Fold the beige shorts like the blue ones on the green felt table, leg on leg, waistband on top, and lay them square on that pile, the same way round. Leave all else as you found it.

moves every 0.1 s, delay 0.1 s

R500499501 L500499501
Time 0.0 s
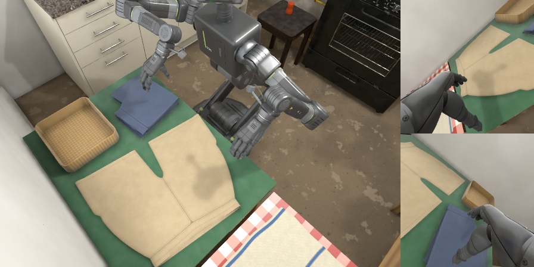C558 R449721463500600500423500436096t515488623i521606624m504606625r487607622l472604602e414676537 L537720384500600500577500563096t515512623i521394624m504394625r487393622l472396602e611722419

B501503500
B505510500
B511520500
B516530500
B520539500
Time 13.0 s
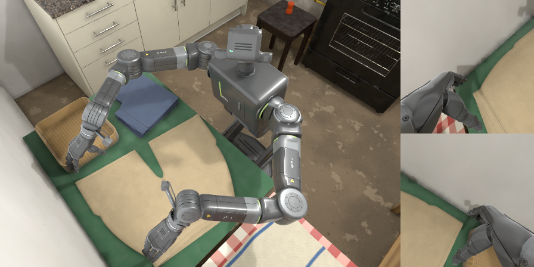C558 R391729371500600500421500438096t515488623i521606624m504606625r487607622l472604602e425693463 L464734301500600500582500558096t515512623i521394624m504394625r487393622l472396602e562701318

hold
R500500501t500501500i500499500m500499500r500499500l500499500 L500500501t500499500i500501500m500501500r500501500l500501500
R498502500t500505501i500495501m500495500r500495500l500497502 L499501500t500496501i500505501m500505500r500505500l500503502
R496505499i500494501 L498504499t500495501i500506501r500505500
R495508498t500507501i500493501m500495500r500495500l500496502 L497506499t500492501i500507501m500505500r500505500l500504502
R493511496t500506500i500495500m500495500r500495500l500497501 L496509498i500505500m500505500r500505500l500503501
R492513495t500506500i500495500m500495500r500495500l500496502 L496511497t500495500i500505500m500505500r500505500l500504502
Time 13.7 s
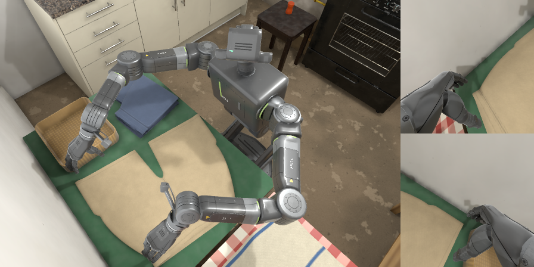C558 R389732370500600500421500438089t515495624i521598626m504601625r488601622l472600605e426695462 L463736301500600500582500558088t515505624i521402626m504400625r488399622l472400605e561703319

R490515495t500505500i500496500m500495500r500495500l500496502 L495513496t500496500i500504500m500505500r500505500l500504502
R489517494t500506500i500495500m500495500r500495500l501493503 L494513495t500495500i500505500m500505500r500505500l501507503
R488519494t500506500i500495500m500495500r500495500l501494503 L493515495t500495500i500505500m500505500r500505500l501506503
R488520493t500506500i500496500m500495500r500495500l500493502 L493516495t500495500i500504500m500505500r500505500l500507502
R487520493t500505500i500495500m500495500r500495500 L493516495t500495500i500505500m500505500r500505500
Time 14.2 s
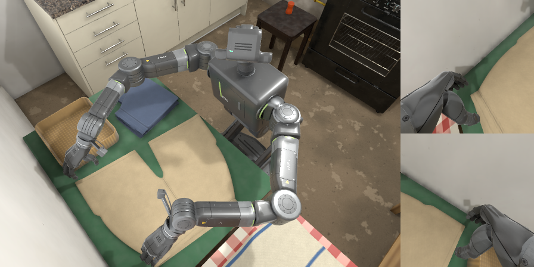C558 R382743365500600500422501438071t515505624i521589625m504592625r488592622l473591609e427701456 L459746297500600500582500558072t515497624i521411625m504408625r488408622l473409609e558706319

R487519493t500505500i500495500m500493500r500495500l500495501 L493516495t500495500i500505500m500505500r500505500l500505500
R488519493t500505500i500495500m500495500r500495500l500499499 L494515495t500496500i500505500m500505500r500505500l500500499e491504502
R489518493t500505500i500495500m500493500r500495500l499499499 L494514495t500496500i500505500m500507500r500505500l499501499
R490516494t500505500i500495500r500495500l499498498 L495512496t500496500i500505500m500505500r500505500l499503498
R491513495t500504500i500495500m500495500r500495500l499498498 L495512497t500496500i500505500m500505500r500505500l499503498
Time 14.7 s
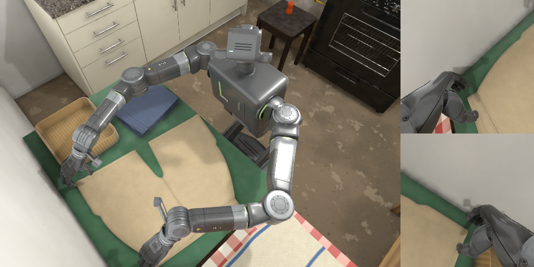C558 R376753361501600500422501438056t515512624i521582625m504583625r488585622l473581611e432706446 L456753294500600500582500558058t515491624i521418625m504417625r488415622l473418611e554709320

R493511497t500504500i500495500m500495500r500495500 L496509497t500496500i500505500m500505500r500505500
R495509498t500503500i500498500m500499500r500495500 L496507498t500496500m500505500r500505500
R497506499t501515498i500493499m500496499 L498504499t500496500
R499503500t500501500i500499500m500499500 L499502500t500493500i500504500
Rt500510499i500494500m500495500 Lt500499500i501500500
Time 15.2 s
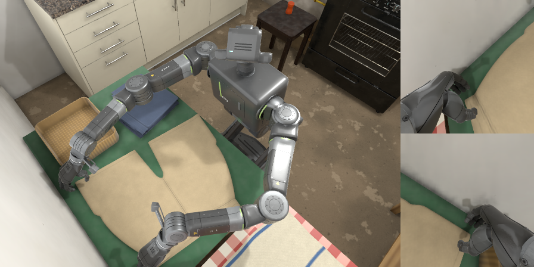C558 R373758359500600500422500438039t516522624i521575625m504578625r488578622l473580609e436708440 L454758293500600500582500558046t515485624i521423625m504423625r488422622l473421609e552711321

R501499502t499494501i500503501m500500501 Lt499500500i500499500
Ri500502500 Lt500501500
hold
Rt500497500
hold
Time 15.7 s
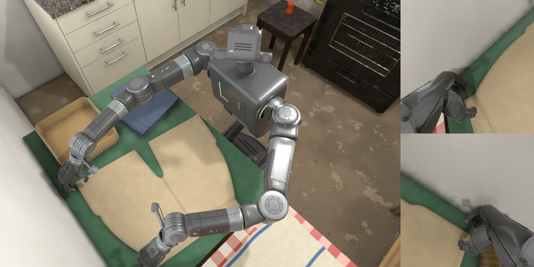C558 R372759359500600500421500438044t515517624i521576625m504577626r488577622l473580609e436708440 L454758292500600500582500558045t515483624i521423625m504423625r488423622l473421609e552711321

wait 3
R502500502 L500500501
R502502502 L500502501
R501505502 L501505502
R501506502 L501506502
R502508502 L501508501
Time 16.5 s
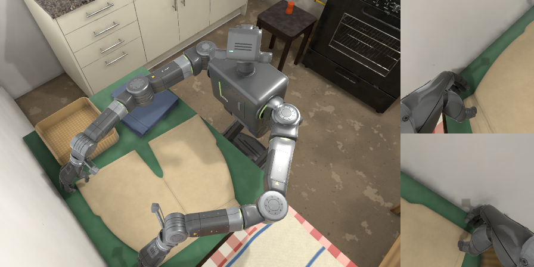C558 R372761359500600500421500438045t515517624i521576625m504577626r488577622l473580609e436709440 L454761293500600500582500558045t515483624i521423625m504423625r488423622l473421609e552712321

R501508502 L500509501
R501508502 L500509501
R502507502 L500507501
R501506503 L501504501
R501503502 L501502502
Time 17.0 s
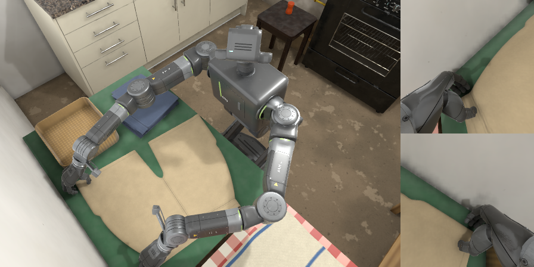C558 R372766359500600500421500438045t515517624i521576625m504577626r488577622l473580609e436712439 L454765292500600500582500558045t515483624i521423625m504423625r488423622l473421609e552715321

hold
L500500501
R501500502 Lt500501500
hold
Rt500502500i500498500m500498499r500498500l500497500 Lt500498500i500502500m500502500r500502500l500502500
R502500503t500505500r500493500l500493500 L501500502t500494500i500503500r500506500l500506500
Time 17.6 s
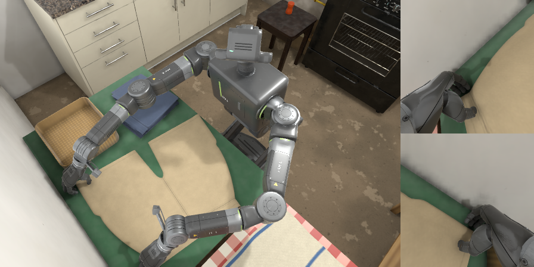C558 R372766359500600500422500438044t515517624i521576625m504577626r488577622l473579609e437712439 L454766293500600500582500558044t515483624i521424625m504424625r488423622l472421609e552715322

R503500503t500502500m500497500r500498500l500498500 L502500502t500498500i500502500r500502500l500503500
R503500503t501505500i500498500m500499500r500495500l500496500 L503500502t501495500i500503500m500501500r500505500l500505500
R502500503t501515497i500492498m500496499l500497500 L502500502t502483497i500509499m500505499r500504500l500504500
R502500503t500504500i500496500m500496500r500498500l500498500 L502500502t503471492i500516497m500509498r500505500
R502500503t501507499i500497500m500497500r500497500l500497500 L502500502t504465487i500519495m500511497r500504500l500504500
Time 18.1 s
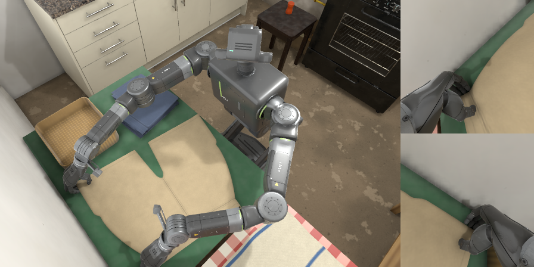C558 R373766360500600500421500438030t515526623i521570624m504573625r488570622l472573609e435712442 L454766293500600500582500558028t515473623i521431625m504428625r488430622l472428609e553715321

R503499503t502517496i500491499m500494499r500496500l500496500e497497504 L502499502t503475489i499515495m500510497r500506500l500505500
R503500504t503530489i500483495m500490497r500495500l500495500 L503498503t501490497i499509498m500508499r500507500l500507500
R503499503t503530488i500483495m500490497r500496500l500496500 L503499503t500498501i500506499r500506500l500506500
R503499503i499488496m500491498r500495500l500495500 L503499502t500500501m500503501r500505500l500505500
R502498503t502509496i499490497m500494499r500495500l500495500 L503499502t500501501i500505499m500503500r500505500l500505500
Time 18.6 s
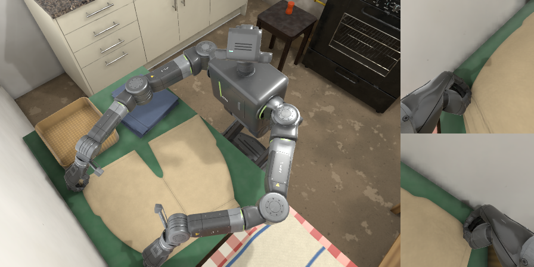C558 R374766360500600500421500438000t516551616i521558622m504561622r488565622l472567609e433711445 L455766294500600500582500558000t517451618i521443623m504440623r488438622l472436609e554715321

R503498503t502508497i499489497m500495500r500495500l500495500 L503499503t499502502i500504500r500504500
R503498503i500488497r500496500l500496500 L502499503m500502500r500503500l500503500
R503499503t499483508i501503502m500502503r500499500l500499500 L502499503t500500501i500505499r500503500l500502500
R503499503t499486507m500504503r500497500l500498500 L503499503t499512505i500498501m500498502r500498500l500498500
R503499504t500498502i500498499m500500501r500497500l500497500 Lt499508503i500499500r500501500l501501500
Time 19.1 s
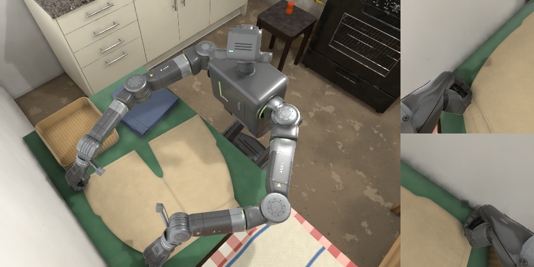C558 R375766361500600500421500438002t515541622i521559624m504559625r488559622l472561609e432711447 L457766295500600500582500558000t516455621i521443625m504442624r488443622l472441609e555715321

R503499503t502519492i499490496m500495498r500496500l500496500 L503500502t501494498i499506498m500501500r500502500l501502500
R502500503t504529485i499484494m500491496 L503500502t503477490i499514495m500506498
R503499503 L503500502t504472485i499517493m500508496
Ri499486494 L503500502t503478487m500507497r500501500l500501500
Ri498485494m501491497r500499500l501499500 Lt504480489i499517493m500505498r500501500l500502500
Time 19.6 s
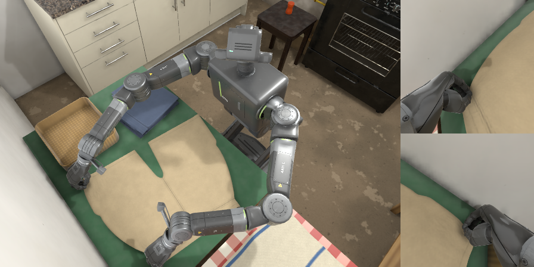C558 R376766362500600500421500438000t515551619i522557624m504558624r488555622l472557609e431711448 L457766295500600500582500558000t515450619i521444624m504445623r488445622l473443609e557715320

R501500502 Lt500512506i500500501m500497503r500503500
Rt504519489m501491496r500499500 Lt500509506i500502501m500500503r500505500l500505500
Rt504520489i500484493r500499500l500499500 Lt500506504i499504500m500501502r500505500l500505500
Rm500491496r500499500 Lt500499502i500505500m500504501r500505500l500505500
Ri499484493l500499500 Lt500496500i500506499m500505500l500503500
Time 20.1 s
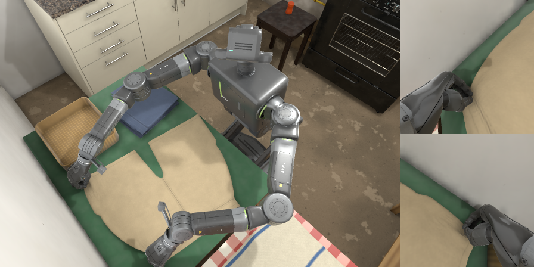C558 R376766362500600500421500438000t515551619i523556624m504558625r488554622l473556609e431711449 L458766295499600500581501558000t515457625i521446626m504447625r488451622l472449609e557715320

Rt504521488m501490496r500499500l500499500 Li500506499m500505500
Rm501490496r500499500 Li500506498m500506499
Ri498484493 Lt502485495i499509497m500504498
Lt504472487i498515493m501506496
Lt506463480i497520490m501508495
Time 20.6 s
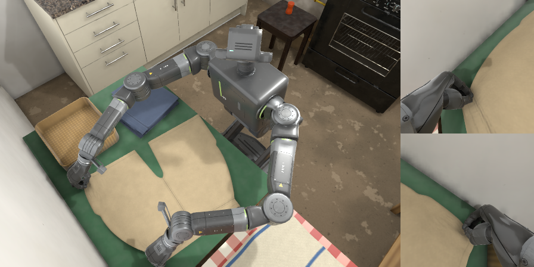C558 R377766362500600500421500438000t514551620i520556625m503558625r488553622l472555609e431711449 L458766295500600500581500558000t514454624i523449626m504451625r488453622l472451609e557715320

hold
Lt505469482
hold
hold
R501497502 L501497501
R502493502 L501493501
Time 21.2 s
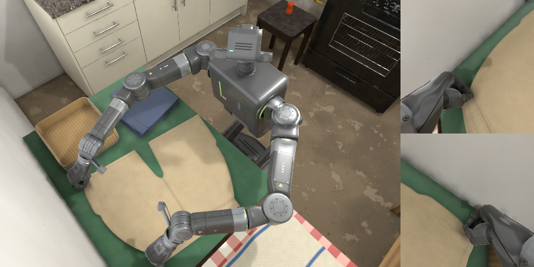C558 R377766362500600500421500438000t514551620i519557625m503558625r488553622l472555609e431711449 L458766296500600500582500558000t513449623i522450625m503451625r488453622l472451609e557715320

R502490502 L501490501
R502489502r500499500l500499500 L501488502
R502489502 L502488503e499492499
R502489502 L501489502
R501489502 L501490502
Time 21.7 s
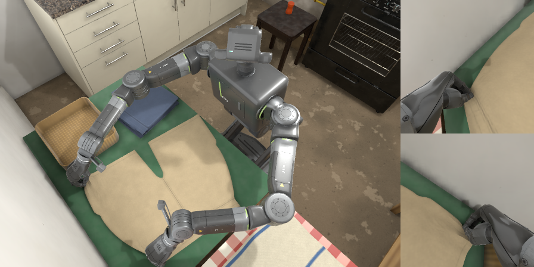C558 R377761363500600500422500438000t514552620i519557625m503557625r488552622l472554609e430709450 L458761296500600500581500558000t513449623i522450625m503450625r488453622l472451609e557712320

R501491502 L501492502t503499498i499505498m501502499r500496500l500497500
L501493501t503499499i499504498m501501499l500496500
R501497502 Lt502500499i500504499m501501500
Lt501495497i499506498m500501499
Lt500501499i500503499m499500500
